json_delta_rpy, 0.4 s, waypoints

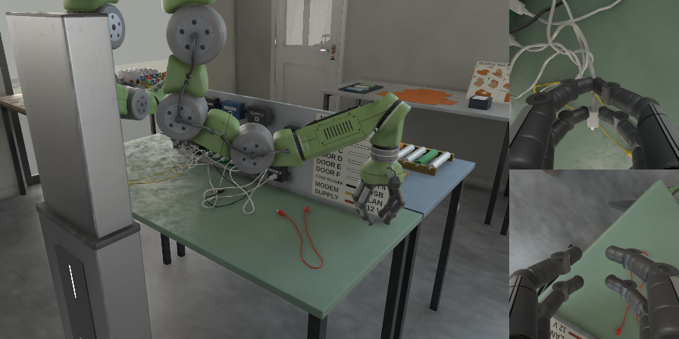R 353 -504 185, 0 0 -100, -72 70 0, 24, tips 19 -20 147, 18 20 147, -18 20 147, -18 -20 147. L 463 346 148, 0 0 -100, -87 -49 0, 0, tips 18 3 146, 18 -6 146, -18 -12 145, -18 11 145. Base. Camera -513 -865 665, 70 61 -37, 65 -76 0

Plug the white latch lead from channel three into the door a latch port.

{"right": {"position": {"x": -0.3, "y": -0.2, "z": 0.0}, "rotation": {"roll": -0.1, "pitch": 0.0, "yaw": 0.0}, "thumb": {"thumb_x": 0.0, "thumb_y": 0.7, "thumb_z": -0.3}, "index": {"index_x": 0.0, "index_y": 0.6, "index_z": 0.0}, "middle": {"middle_x": 0.0, "middle_y": 0.3, "middle_z": -0.1}, "ring": {"ring_x": 0.0, "ring_y": -0.2, "ring_z": -0.1}}, "left": {"position": {"x": 5.0, "y": 49.7, "z": 21.9}, "rotation": {"roll": 0.0, "pitch": 0.0, "yaw": -45.4}, "thumb": {"thumb_x": 0.6, "thumb_y": -32.4, "thumb_z": -23.9}, "index": {"index_x": 0.0, "index_y": 44.8, "index_z": -37.0}, "middle": {"middle_x": 0.0, "middle_y": 43.2, "middle_z": -32.2}, "ring": {"ring_x": 0.0, "ring_y": -43.8, "ring_z": -33.2}}}
